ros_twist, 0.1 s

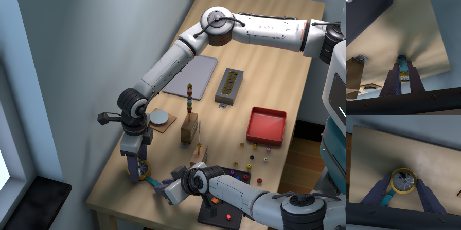R 581 -298 25, 0 0 -100, -52 -85 0, 70. L 535 -211 21, 31 -60 -74, 89 46 0, 21. Base. Camera 767 704 1279, -20 -67 -72, -95 30 -2

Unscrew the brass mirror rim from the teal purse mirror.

right_twist: {linear: {x: -0.003, y: -0.002, z: 0.000}, angular: {x: 0.00, y: 0.00, z: 2.02}}
right_gripper: {position: 0.060}
left_twist: {linear: {x: 0.000, y: 0.000, z: 0.000}, angular: {x: 0.00, y: 0.00, z: 0.00}}
left_gripper: {position: 0.000}
cmd_vel: {linear: {x: 0.000, y: 0.000}, angular: {z: 0.00}}
